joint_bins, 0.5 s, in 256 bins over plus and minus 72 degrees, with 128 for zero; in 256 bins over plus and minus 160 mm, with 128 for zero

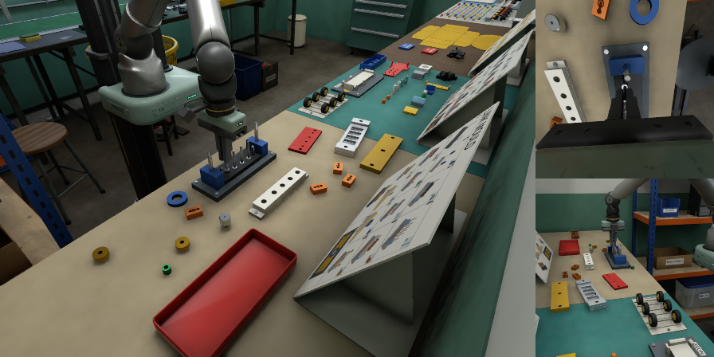R joints -8 41 -34 94 27 53 54, 573 -151 79, 0 0 -100, -100 1 0, 4. Torso joints 474. Camera 1042 -588 516, -48 62 -63, 79 61 0

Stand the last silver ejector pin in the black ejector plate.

129 130 129 129 129 126 127 1 128
